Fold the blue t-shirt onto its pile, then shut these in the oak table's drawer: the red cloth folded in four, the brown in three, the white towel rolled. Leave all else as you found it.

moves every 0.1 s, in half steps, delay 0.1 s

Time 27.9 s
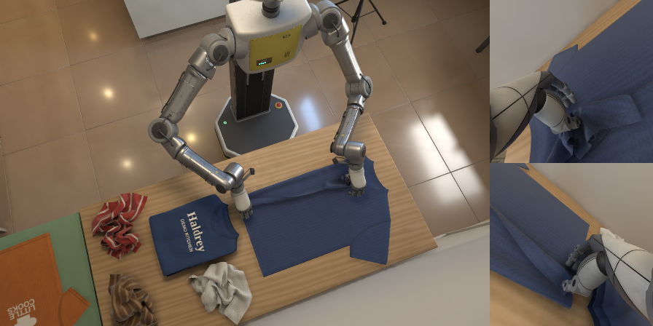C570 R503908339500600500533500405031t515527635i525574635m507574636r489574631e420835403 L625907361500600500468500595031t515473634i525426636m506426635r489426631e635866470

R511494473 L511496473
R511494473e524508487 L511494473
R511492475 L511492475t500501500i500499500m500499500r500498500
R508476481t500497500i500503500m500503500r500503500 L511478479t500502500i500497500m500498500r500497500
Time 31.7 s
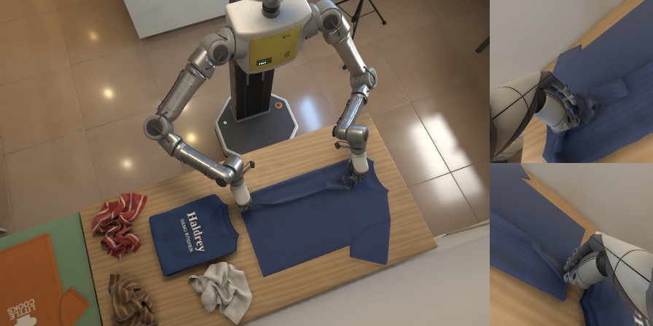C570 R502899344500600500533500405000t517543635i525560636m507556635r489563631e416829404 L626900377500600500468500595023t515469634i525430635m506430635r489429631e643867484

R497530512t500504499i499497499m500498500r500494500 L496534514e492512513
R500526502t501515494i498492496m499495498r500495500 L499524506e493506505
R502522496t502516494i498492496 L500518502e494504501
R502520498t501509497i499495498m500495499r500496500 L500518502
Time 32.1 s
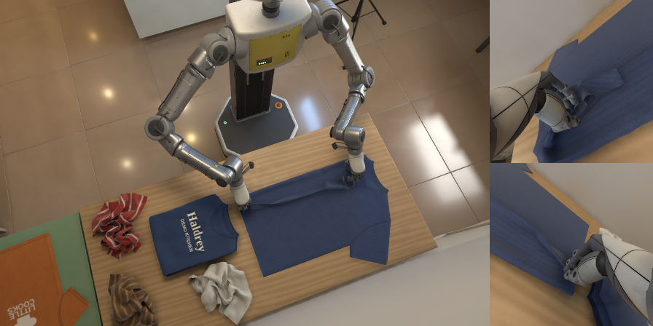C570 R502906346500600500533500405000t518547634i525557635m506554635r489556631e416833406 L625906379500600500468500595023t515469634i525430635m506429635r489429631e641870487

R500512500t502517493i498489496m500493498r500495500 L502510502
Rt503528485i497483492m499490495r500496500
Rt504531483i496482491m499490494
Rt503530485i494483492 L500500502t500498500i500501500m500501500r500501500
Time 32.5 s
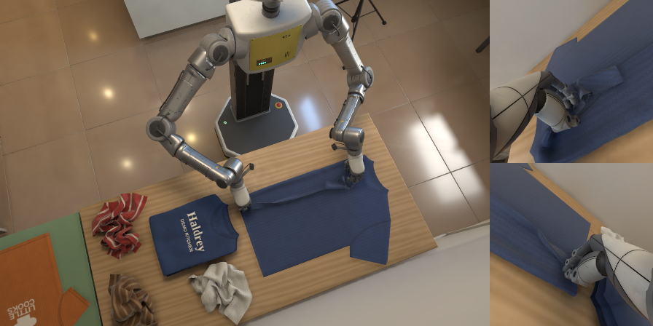C570 R502908345500600500533500405000t519551632i529555635m505549634r489551631e417834406 L625908379500600500468500595023t515469634i525430635m506429635r489429631e640871488

Rt502522488i491486493 Lt501495500i500504500m500504500r500505500
Rt502521488i492483492m500498499 Li500504500
Rt502521488i493480491 Lt501495500i500505500m500504500r500505500
Rt502522488i499474489 Lt501496500i500505500m500504500r500505500
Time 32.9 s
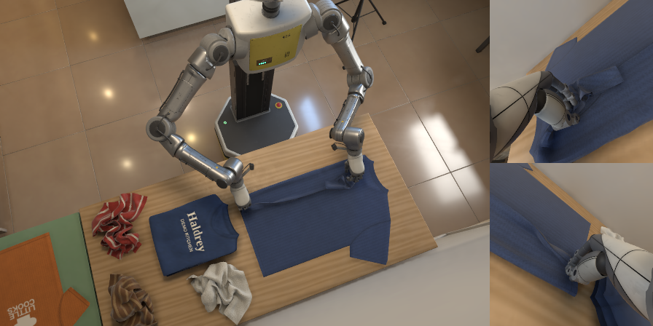C570 R502908345500600500533500405000t520555631i520563637m506544631r489551631e417834406 L625908379500600500468500595016t516465634i525433635m506433635r489433631e640871488

Rt502522488 Lt501496500i500505500m500504500r500505500
Rt502520488i491481491 Lt501496500i500506500m500504500r500505500
Rt502520488 Lt501496500i500506500m500505500r500505500
Rt502521488i492480491 Lt501496500i500506499m500505500r500505500
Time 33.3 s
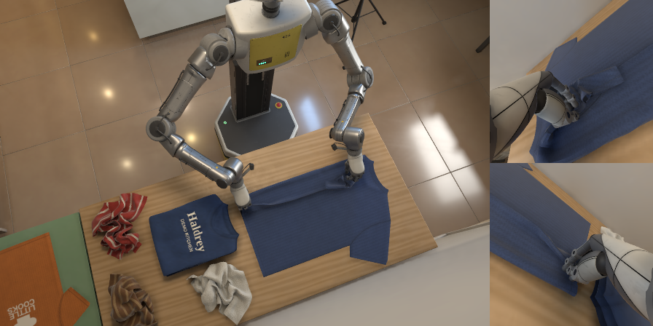C570 R502908345500600500533500405000t520557630i528559636m506545631r489551631e417834406 L625908379500600500468500595006t517460634i525438636m506437635r489439631e640871488

Rt502521488i494477490 Lt501496500i500507499m500505500r500505500
Rt502520488 Lt501496500i500506499m500505500r500505500
Rt502520488m499497499 Lt501496500i500505500m500505500r500505500
Rt502521488 Lt501495500i500505499m500505500r500504500
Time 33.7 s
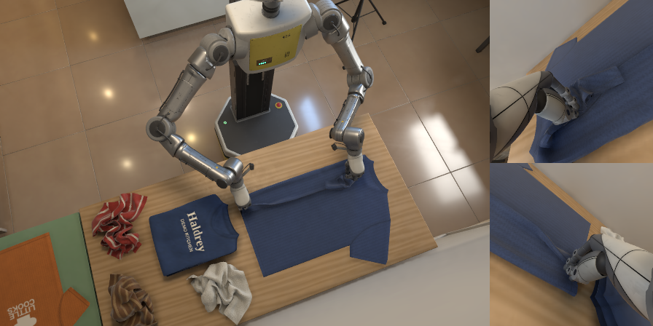C570 R502908345500600500533500405000t520557630i525562637m506545631r489551631e417834406 L625908379500600500468500595000t517456635i525445636m506443636r489445631e640871488

Rt502521488i496475489 Lt501495500m500506500
Rt502521488 Lt501493498i498505499m500502499
Rt502521488 Lt502480492i496511496m499506497
Rt502521488 Lt504467484i494519491m499509494
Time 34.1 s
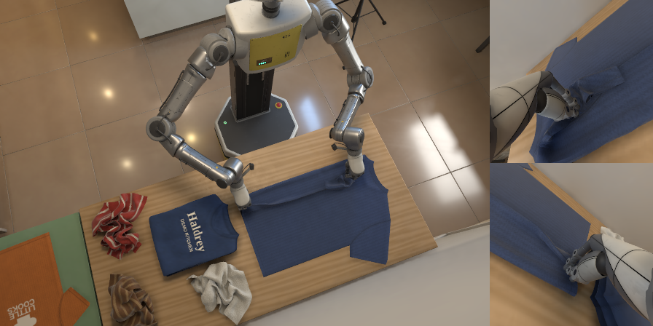C570 R502908345500600500533500405000t520557630i526561637m505544631r489551631e417834406 L625908379500600500468500595000t518455635i526445636m507447636r489448631e640871488

Rt502521488 Lt505464482i494521490m499510494
Rt502520488 Lt504466482
Rt502520488 Lt504468483
Rt502520488 Lt504469483m500504498
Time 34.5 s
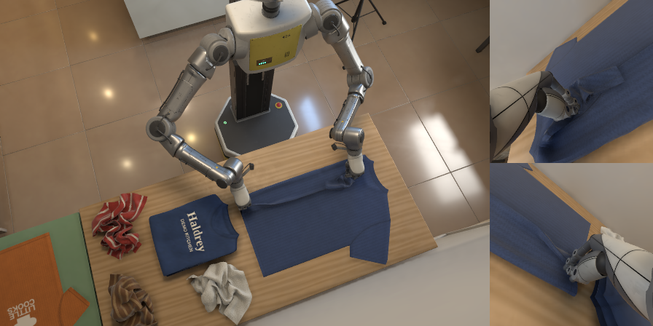C570 R502908345500600500533500405000t520557630i526561637m505544631r489551631e417834406 L625908379500600500468500595000t519450634i527445636m505453632r489448631e640871488

Rt502520488 Lt504469484
Rt502520488 Lt504469484
Rt502520488 Lt504469484
Rt502520488 Lt504469483
Rt502520488 Lt504469483
Rt502520488 Lt504469483
Rt502520488 Lt504469483
Rt502520488 Lt504469483
Rt502520488 Lt504469483
Rt502520488 Lt504469483
Rt502520488 Lt504469483
Rt502520488 Lt504469483
R502498498t502520488 L500494500t504469483
R505498491t502520488 L502482496t504469483
R508500485t502520488 L503470494t504469483
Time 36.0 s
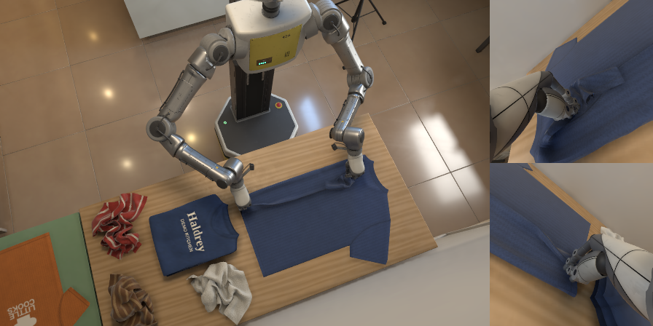C570 R502908345500600500533500405000t520557630i526562637m505544631r489551631e417834406 L625908379500600501468500595000t519449634i527445636m505454632r489448631e640871488

R508500483t502520488 L503466492t504469483
R508498483t502520488 L504466486t504469484
R506498481t502520488 L507468475t504469484
R506498481t502520488 L510470463t504469483
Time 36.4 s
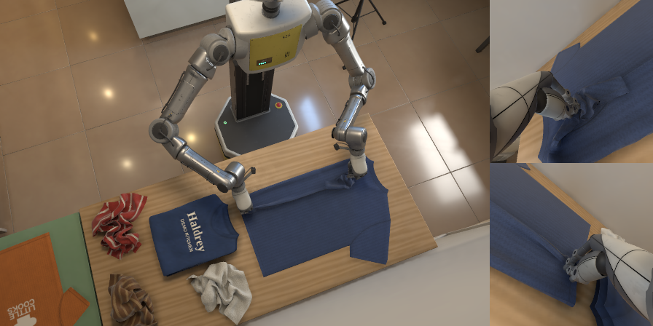C570 R504909340500600500533500406000t520557630i526562637m505544631r489551631e420835404 L626901376500600500468500595000t519449634i527445636m505454632r489449631e642868484

R506498481t502520488 L513468457t499504501i498503499m501491504r500498500
R508498481t502520488 L511476459i498501500r500496500
R508498483t502520488 L511490461i498501499
R508496485t502520488 L510502463
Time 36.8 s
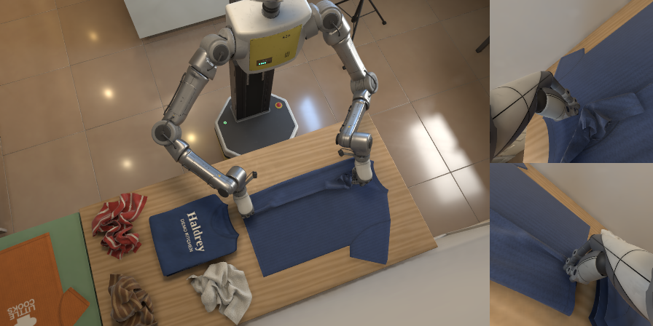C570 R505909335500600500533500405000t520557630i526561637m505544631r489551631e423835401 L629896365500600501468499595000t518452634i526443637m506450633r489445631e641864473

R506496485t502520488 L510508463t500502500
R506498485t502520488 L510508463
R506498485t502520488 L512508463t500499499i500499500
R508496485t502520488e519510492 L510510463
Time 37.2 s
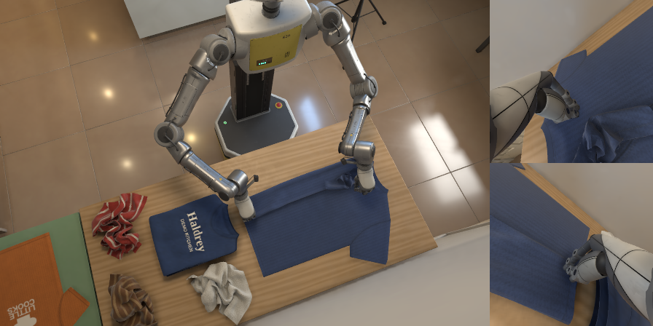C570 R506909332500600500533500405000t520557630i526562637m505544631r489551631e425835400 L631898357500600501468499595000t517456635i525446635m506445635r489445631e639862468

R508494483t502520488 L510520467t501497499i500499500
R506492483t502520488 L510528469m500501500
R508490481t502520488 L510532471t501496499
R508492485t502520488 L509526477t501497499
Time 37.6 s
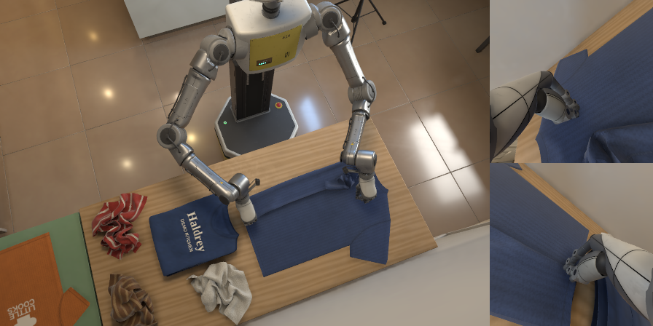C570 R508908327500600500533500406000t520557630i526562637m505544631r489551631e428836399 L633903349500600501468499595000t517456635i525446635m506445636r489445631e636860462

Rt502520488 L503514490i501498500
Rt502520488 L500502500
R500496502t502520488
Rt502520488 Lt500498499
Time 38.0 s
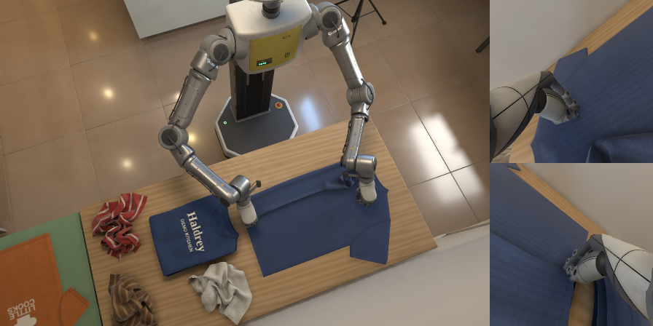C570 R509907325500600500533500405000t520557630i526562637m505544631r489551631e429835397 L634906347500600501468499595000t517456635i525447635m506446636r489445631e634859459

Rt502520488
Rt502520488
Rt502520488 Lt501497499
Rt502520488
Rt502520488
Rt502520488
Rt502520488
Rt502520488
Rt502520488 Lm500500499
Rt502520488
Rt502520488
Rt502520488 Lt501496498
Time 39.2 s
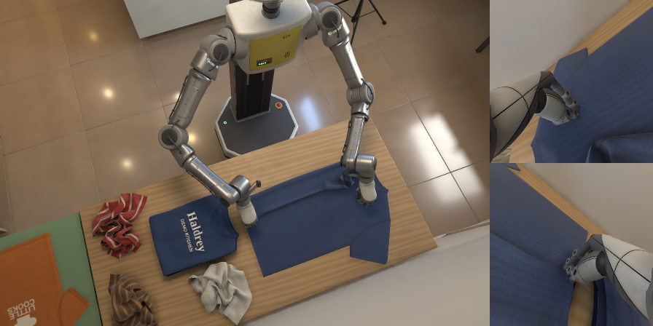C570 R509907325500600500533500405000t520557630i526562637m505544631r489551631e430835397 L634906347500600501468500595000t517456634i525447635m506446635r489445631e634859459

Rt502520488 Li501498500
Rt502520488 Li501498500m500501500
Rt502520488
Rt502520488
Rt502520488
Rt502520488
Rt502520488 Lt501497499i500497500
Rt502520488 Li500497500
Rt502520488 Li501497500
Rt502520488 Li501497500
Rt502520488 Li501497500
Rt502520488 Li501497500
Rt502520488 Li501497500
Rt502520488 Li501497500
Rt502520488 Li501497500
Rt502520488 Li501497500
Rt502520488
Rt502520489i494477490
R502482500t501514492i495481492m500503500r500503500 L499484508e508492499
R502462496t498495500i496495496m501515504r500511501 L498464514
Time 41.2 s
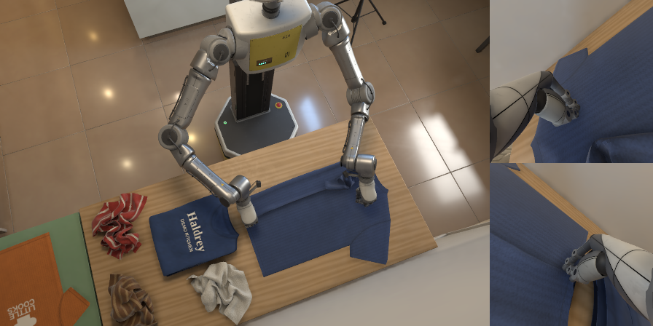C570 R509907325500600500533500405000t520559630i531558636m505544631r489551631e430835397 L634906347500600501468500595000t517457634i526447635m506446635r489445631e634859459

R503452492t496480504i495514501m501520504r500517501 L498452518
R505452493t495473505i498509499m501524505r500517500 L497450522
R506456487t495475505i499509500m500515502 L494458537
R507468479i499505500m500509501r500506499 L487470561
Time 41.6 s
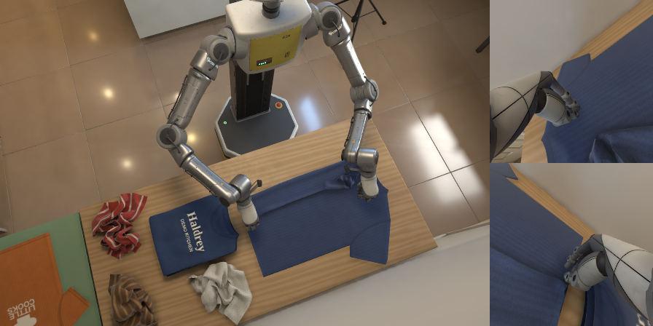C570 R510897323500600499533499406013t517539634i526568636m506566636r489569632e429831396 L633896351500600500468500595000t517457634i526447635m506446635r489445631e638858462

R509474477r500502500 L483476577
R509474475i499501500m500502500 L480480580t501497499i501497500
R507474475 L482480580i501496500e520514553
R507476475 L483480578i501496500e520510551
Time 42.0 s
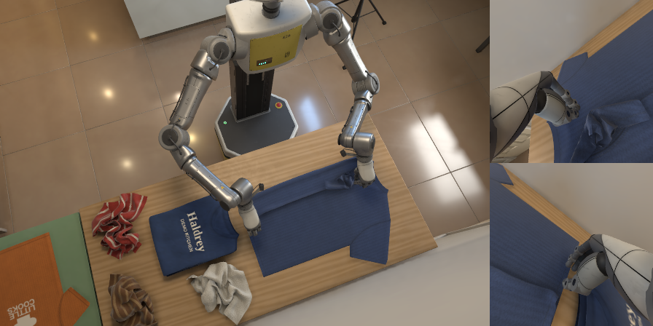C570 R511891316500600500533500405026t515530634i525572636m506572636r489572631e433827392 L629890369500600499468501595000t517457634i526447635m506446635r489445631e644863476

R507476477 L481480578i501496500e516510548
R509476477 L481480578i501497500
R504482482 L487486555
L495494524
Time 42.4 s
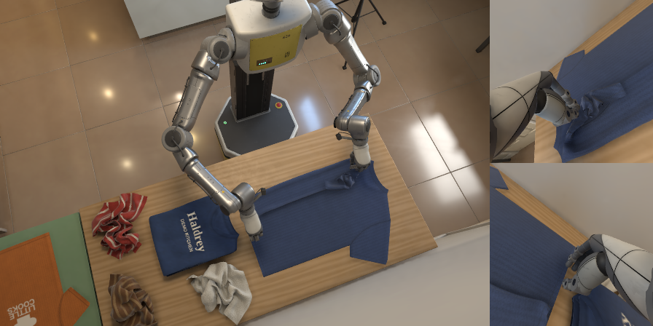C570 R513887311500600500533500406026t515530634i525572636m506572636r489572631e436826390 L625887383500600499468501595000t517457634i526446635m506446635r489445631e646865485

Li500497500
R500500502 Li500497500
hold
Li501497500
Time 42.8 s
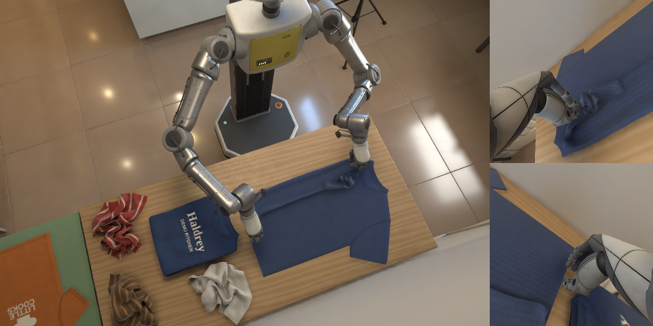C570 R513887311500600500533500405026t515530634i525572636m506572636r489572631e436825389 L625886384500600500468500595000t517457634i525446635m506446635r489445631e647865487

L498508504t500498499i502494501
L487534507t500502499i502491502m500496500r500497500
L479556510t499509500i502489502m500492501r500492500
L476564511t498512500i501486501m500489500
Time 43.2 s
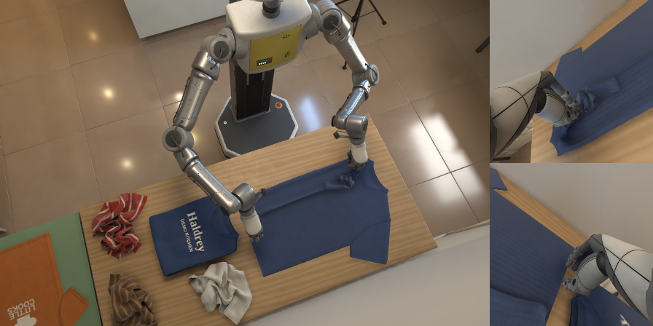C570 R513887311500600500533500405026t515530634i525572636m506572636r489572631e436825389 L623892385500600501468499595000t517457633i526444636m506445635r489443631e645867488

L481562510i501487501r500492500
L489546505t499504501i500490500m500495500
L498534502t500500501i499498499
L502528500i499502498
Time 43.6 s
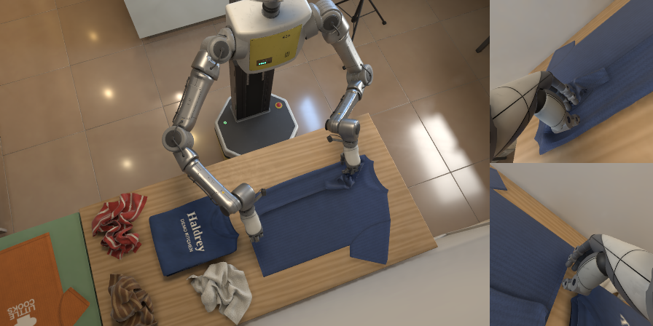C570 R513887311500600500533500405026t515530634i525572636m506572636r489572631e436825389 L620904386500600501468499595019t516468634i527430638m506435635r489434631e640872492

L502522496t500498500i499503498
L506512485i499502499
L509502473t500501500
L512498467t501497499i499503499m500501500r500504500
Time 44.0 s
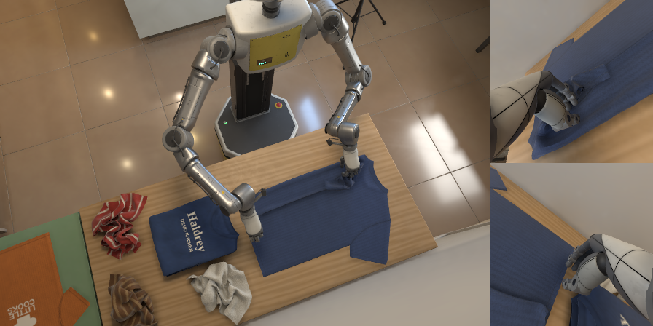C570 R513887311500600500533499405026t515530634i525572636m506572636r489572631e436825389 L621908382500600501468499595016t516466634i525433636m506434635r489434631e639872490

L512498467t501492498i499505499m500502499r500506500e502488468
L512498467t500498500i500501500m501500500r500499500e502486468
L512498465t500499500i499500500m501500500r500499500e498488466
L512498463t499504502i500497501m500498501r500499500e496490465
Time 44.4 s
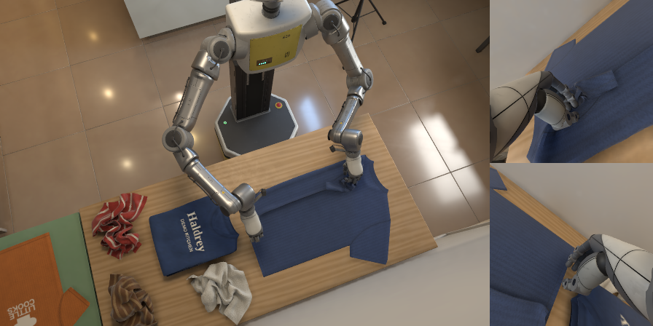C570 R513887311500600500533500405026t515530634i525572636m506572636r489572631e436825389 L624908376500600501468499595010t517462633i525436635m507436635r489436631e639870485

L512498465t500502501r500498500e494490465
L512498465e494488465
L512498465e494486467
L512498465e492486465
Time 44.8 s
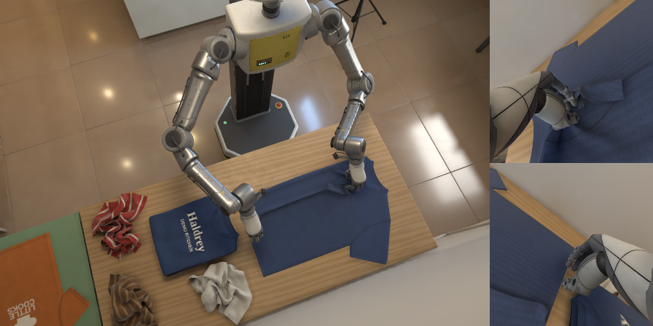C570 R513887311500600500533499405026t515530634i525572636m506572636r489572631e436825389 L626908366500600501468499595014t516465635i524434636m506434635r489434631e638867476

L512498465e492486465
L512498465
L512498463
L512498463
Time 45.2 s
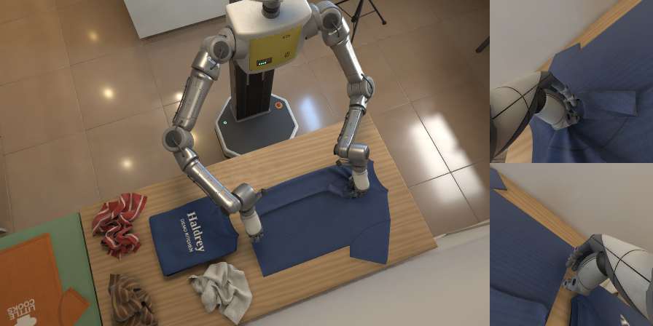C570 R513887311500600500533500405026t515530634i525572636m506572636r489572631e436825389 L629908359500600501468499595014t516465635i525434636m506434635r489434631e637865471

L512498463
L512498463
L512498465
L512498465
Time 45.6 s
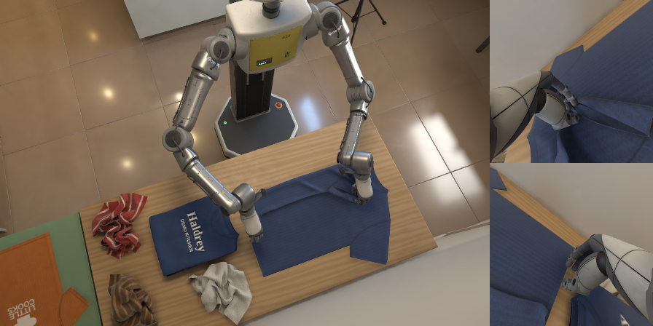C570 R513887311500600500533500405026t515530634i525572636m506572636r489572631e436825389 L632908350500600501468499595014t516465635i525434636m506434635r489434631e635861463

L512494467
L509480477
L506470485
L505466491
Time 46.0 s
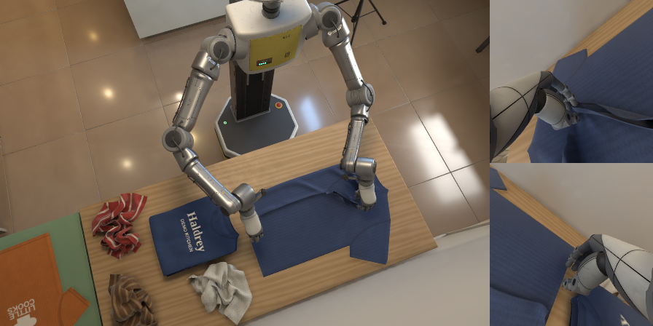C570 R513887311500600500533500405026t515530634i525572636m506572636r489572631e436825390 L634906343500600501468499595014t516465635i525434636m506434635r489434631e633857456

L505460495t500502500i500498500m500498500r500498500
L505452507t499505500i500495500m500495500r500495500
L508444519t499505500i500495500m500495500r500494500
L507438525m500496500r500496500e527484507
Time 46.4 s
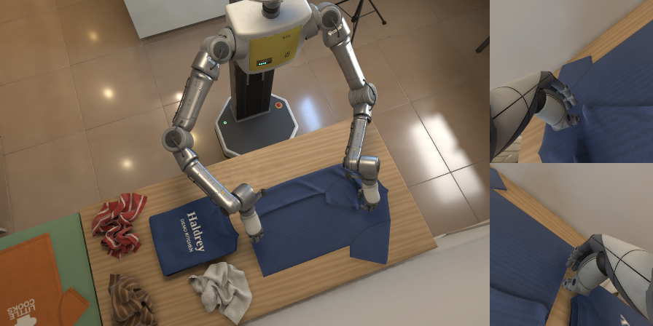C570 R513887311500600500533500405026t515530634i525572636m506572636r489572631e436825390 L635895343500600500468500595022t515469635i525430636m506430635r489429631e636854456

L505438525e527482507
L505438525
L505446523
L503468512
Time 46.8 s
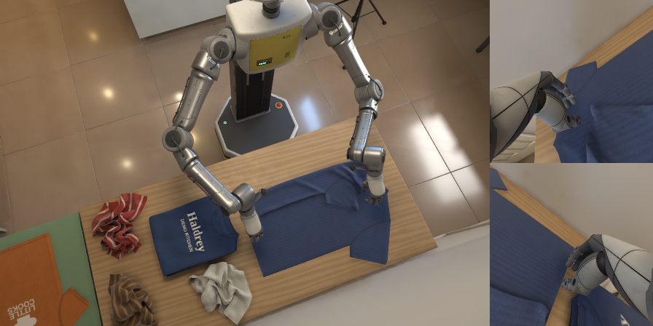C570 R513887311500600500533500405026t515530634i525572636m506572636r489572631e436825390 L636884348500600500467500595025t515470634i525429636m506428635r489428631e641852458

hold
hold
hold
B501500500
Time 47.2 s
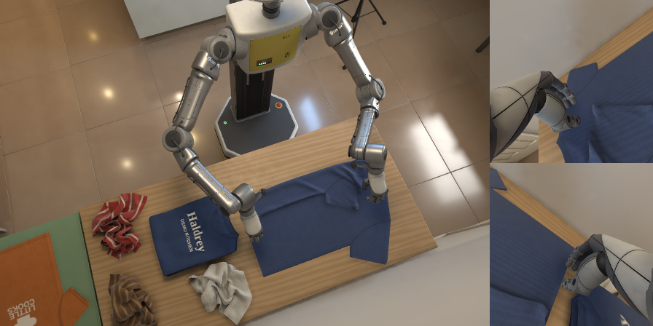C570 R513887311500600500533500405026t515530634i525572636m506572636r489572631e436825389 L636881348500600500468500595025t515470634i525429636m506428635r489428631e642851458

B506499500
B515497500
B525495500
B533494500
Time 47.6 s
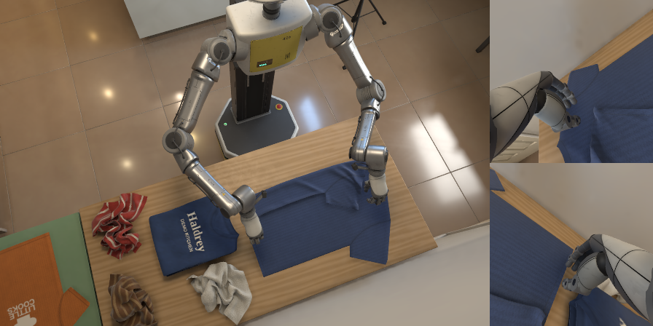C570 R513886307500600499533499405026t515530634i525572636m506572636r489572631e437825386 L637881345500600500468500595025t515470634i525429636m506428635r489428631e643851455

B539493500
B543492500
B545492501
B544492501
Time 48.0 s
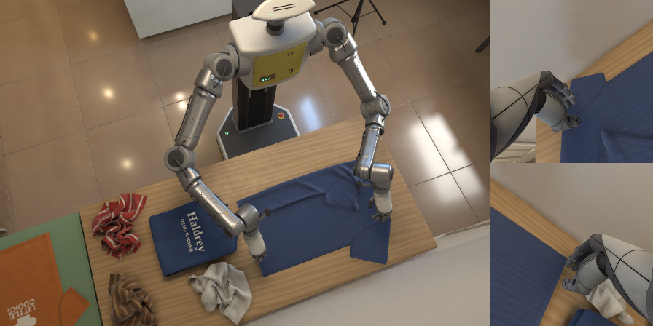C570 R516887288500600500533500405026t515530634i525572636m506572636r489572631e440825370 L640882326500600501468500595025t515470634i525429636m506428635r489428631e645851438

B542492500
B537493500
B531494500
B523496500
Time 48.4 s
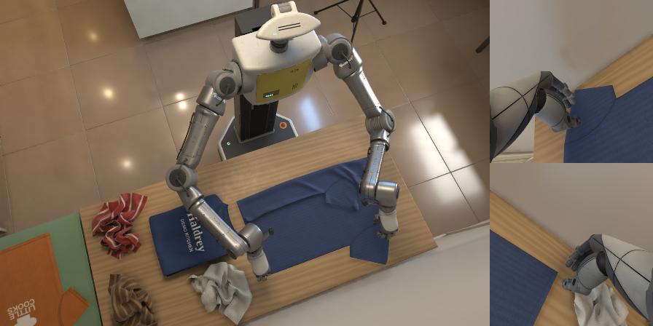C570 R519887271500600500533500406026t515530634i525572636m506572636r489572631e442825351 L643882309500600501467499595025t515470634i525429636m506428635r489428631e648851420

B514498500
hold
hold
hold
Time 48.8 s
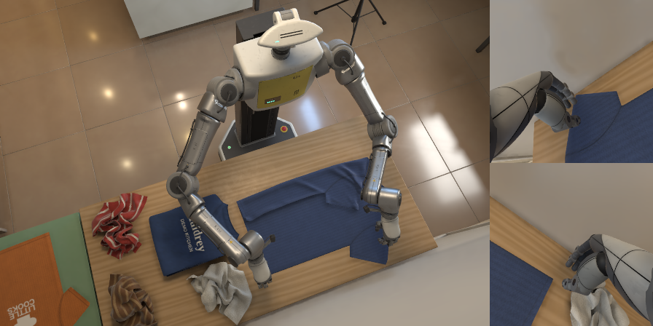C570 R520887266500600500533500406026t515530634i525572636m506572636r489572631e443825345 L644881304500600501467499595025t515470634i525429636m506428635r489428631e650851414

hold
hold
R506512503t500499500i500501500m500501500r500501500 L510518483t500501500i500499500m500499500r500499500
R511522509 L518532470
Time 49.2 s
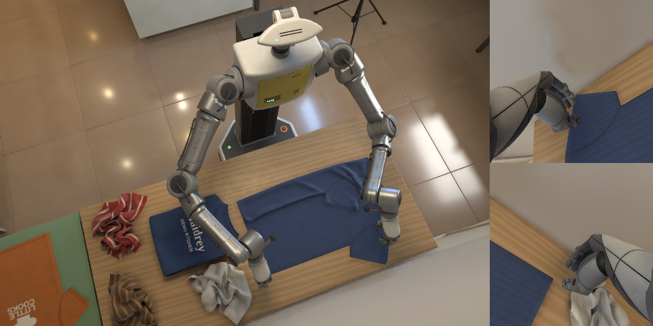C570 R520887266500600500533500406026t515530634i525572636m506572636r489572631e444825345 L644882303500600501468500595025t515470634i525429636m506428635r489428631e649851414

R513526510 L520538466
R513526510t500499500 L520538464t500501500
R513526510 L520540464
R513526510500500500500 L520538464
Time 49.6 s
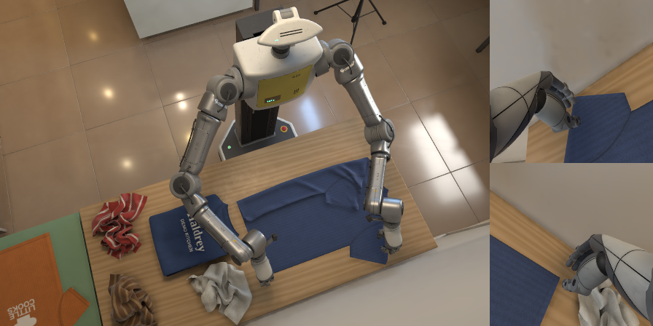C570 R523894268500600500533500406028t515529634i525573636m506573636r489573631e446828345 L648891295500600501468499595027t515471634i525428636m506427635r489427631e645849408

R513526510 L518538464
R513526510 L518538466
R509528507 L515534476
R505530507 L510532487
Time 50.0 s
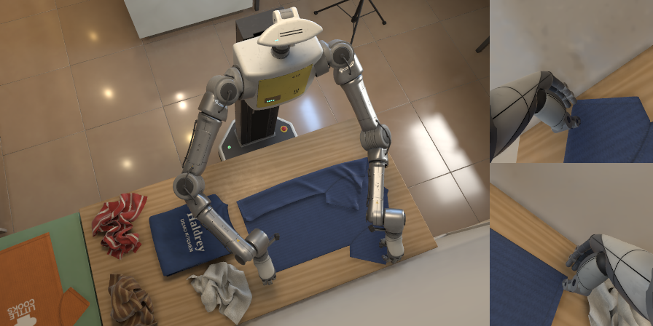C570 R526900269500600500533500406028t515529634i525573636m506573636r489573631e448831345 L652900287500600501468499595027t515471634i525428636m506427635r489427631e639846400

R505532507 L507530493
R503530504500500500500 L505530495498498500500
R502520504 L502522496
R502514504 L500514500
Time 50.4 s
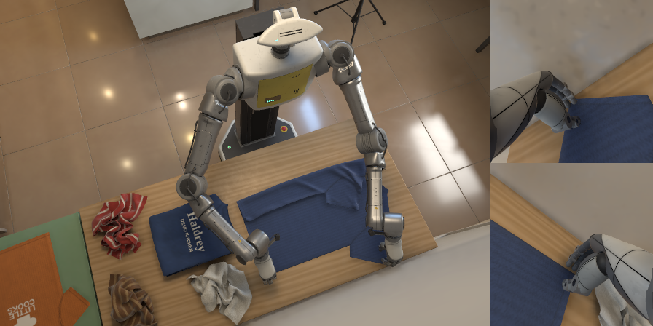C570 R526907270500600500533500406028t515529634i525573636m506573636r489573631e450835346 L654907284500600501467499594027t515471634i525428636m506427635r489427631e634844396

R502510502 L499510506
R502510502 L499510506
R500510504 L500510504
R500510504 L500508504
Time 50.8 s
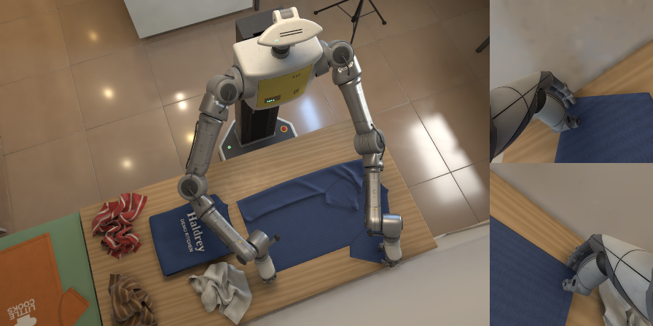C570 R527910270500600500533500406028t515529634i525573636m506573636r489573631e452836346 L654910284500600500467499594027t515471634i525428636m506427635r489427631e632845395

L499506506
R500504502 Li500499500
Li500499500
hold
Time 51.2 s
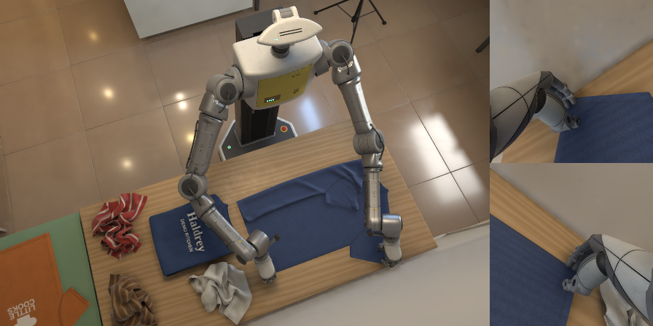C570 R527911270500600500533500406027t515529634i525573636m506573636r489573631e452836346 L654910284500600500467500594027t515471634i525428635m506428635r489427631e631844394

Rt500501500i500497500m500498500r500498500 L499506506t500497500i500501500m500502500r500502500
R500504504t501505500i500494500m500494500r500495500 L499506508t501494500i500504500m500505500r500505500
R497504506i500494500r500495500 L499506510r500505500
R497504508i500494500m500494500r500494500 L499506510t501494500i500505500m500505500r500505500
Rt501505500i500494500m500494500r500494500 L497506510t501494500i500505500m500505500r500505500
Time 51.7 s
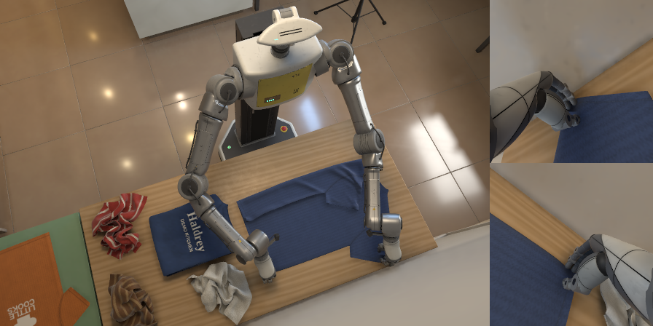C570 R526910270500600500533500406019t515532634i525567636m506567636r489568632e452836346 L654910285500600500467500594020t516468635i525432635m506432635r489431631e631845395

R499506506i500494500m500494500r500494500 Lt501494500m500505500r500505500
R499506508t501505500i500493500m500494500r500494500 L497506508t501494500i500505500m500505500r500505500
R497506508t501505500i500493500m500494500r500494500 L497508510t501493499i500505500m500505500r500505500
Rt501505500i500493499m500494499r500494500 L499508510t501493499i500505500m500505500r500505500
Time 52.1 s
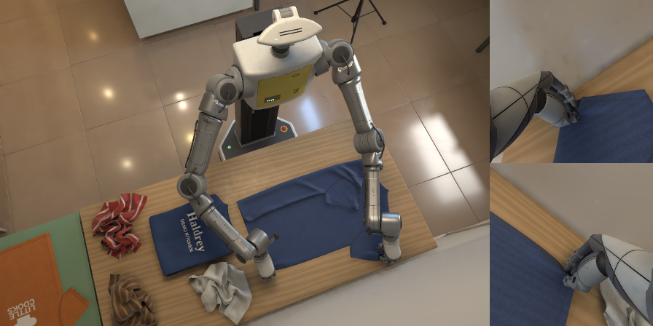C570 R526910271500600500533500406008t516536634i525560636m506561636r489561632e451836347 L653910286500600500467500594009t516462635i525437635m506437635r489437632e632846396

R499506508t501505500i500492498m500494499r500494500 L499508510t501494500i500505500m500505500r500506500
R499506508t501506500m500494500r500494500 Lt501495500i500505500m500505500r500506500
Rt501506500r500495500 L499508508t501495500i500505500m500505500r500506500
Rt501505498i499497499m500498498 Lt501493499i500506499m500506499r500505500
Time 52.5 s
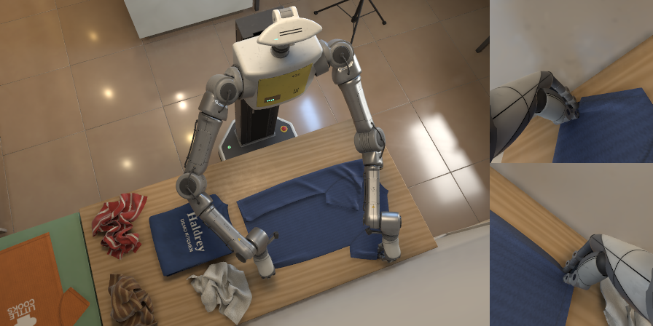C570 R526910272500600500533500406000t517540635i526555636m506556636r489554632e450836347 L653910286500600500467500594000t517458635i525442636m507443636r489444632e633847397

Rt502515495i497492497m500495497 L499508506i500507498m500506499
Rt503523491i496487495m499492496 Lt501488496i499507497m500504498
Rt503525491i496486494m499491496 Lt502480493i497511496m499506497
Rt503524491 Lt503473489i496514494m499508495
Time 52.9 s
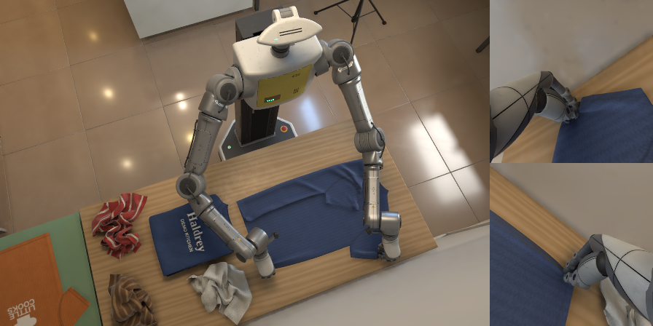C570 R526910272500600500533500406000t517541635i525554636m506555636r489552632e450836347 L653910287500600500467500594000t517458636i526443636m507444636r489448632e633847397

Rt503524491 Lt503473489m499508496
Rt503523491i498485494 Lt503473489
Rt503523491 Lt503474489
Rt503523491 Lt503474489
R500502504t503523491 L499502506500500500500t503474489
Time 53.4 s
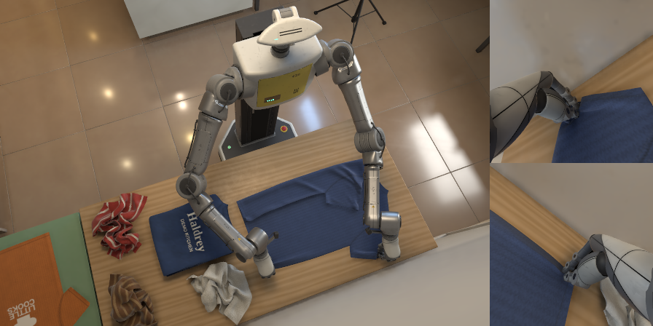C570 R526910272500600500533500406000t517542635i527552635m506555636r489551632e450836347 L653910287500600500467500594000t517457635i527444636m506445636r489448632e633847397

R499496506t503523491i495488495 L499490510t503474489
R497488508t503523491e498502502 L499476512t503474489
R497480508t502523491e498500502 L497466512t503474490
R497476508t502522491 L496464514t503474490
